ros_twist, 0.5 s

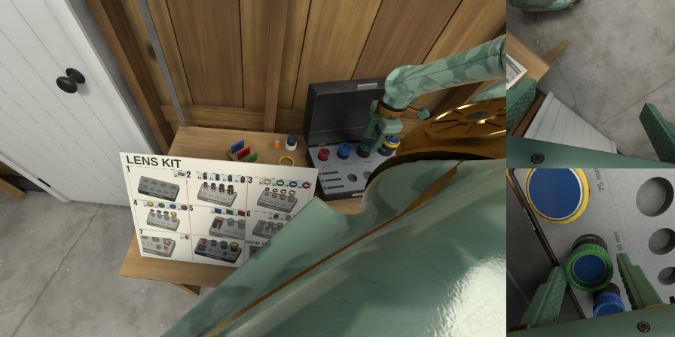R 207 -647 900, 0 0 -100, -75 66 1, 54. L 362 268 1127, 0 1 -100, 30 95 1, 110. Base. Head -42 55. Camera 95 -48 1443, 43 -38 -82, -67 -74 0

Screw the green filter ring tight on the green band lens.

right_twist: {linear: {x: 0.000, y: 0.000, z: 0.002}, angular: {x: 0.00, y: 0.00, z: 0.39}}
right_gripper: {position: 0.034}
left_twist: {linear: {x: 0.000, y: 0.000, z: 0.000}, angular: {x: 0.00, y: 0.00, z: 0.00}}
left_gripper: {position: 0.110}
cmd_vel: {linear: {x: 0.000, y: 0.000}, angular: {z: 0.000}}
head: {pan: 0.00, tilt: 0.00}
